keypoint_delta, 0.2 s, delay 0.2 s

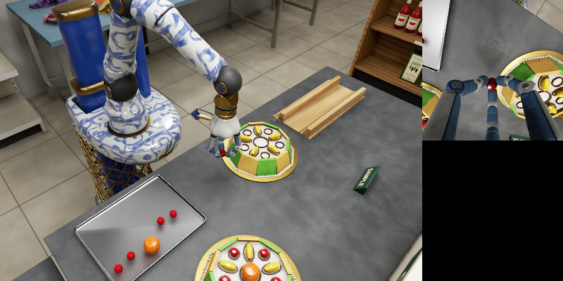R 42 710 700, -2 100 0, 79 2 62, 17, tips 0 -17 146, 13 8 146, -14 8 146. Base. Camera 1675, 1 69 73, 100 -1 0

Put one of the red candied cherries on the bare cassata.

R605501530514500509491499490t500505498i494496497m506497497 B500500500
